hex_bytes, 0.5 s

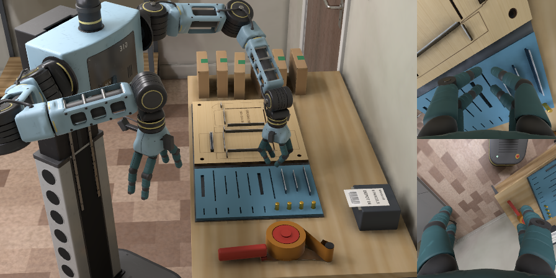R -135 887 1127, 0 100 0, 53 0 85, 112, tips 19 -66 131, 19 66 131, -19 66 131, -19 -66 131. L 190 1195 1596, 0 100 0, 88 0 -48, 14, tips 19 15 131, 19 -15 131, -19 -15 131, -19 15 131. Base. Camera 2056, -1 57 82, 100 2 0

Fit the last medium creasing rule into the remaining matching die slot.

8017FC8008008008000008008008008008008008008008008008008006A297C8147F27F9378DF7800800800800800800800800800800800800800800800
